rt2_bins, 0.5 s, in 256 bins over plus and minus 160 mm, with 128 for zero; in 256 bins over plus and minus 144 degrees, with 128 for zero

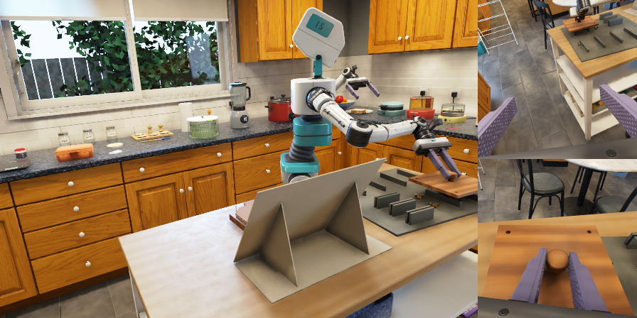R 485 -580 99, 21 -79 -58, -97 -26 0, 33. L 405 280 313, 27 -82 -50, -95 -30 -3, 128. Base. Camera -167 -1796 535, -11 95 -28, 99 10 -6

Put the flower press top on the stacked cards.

0 90 164 140 128 128 128 253 128 128 128 128 128 128 0 128 128 128
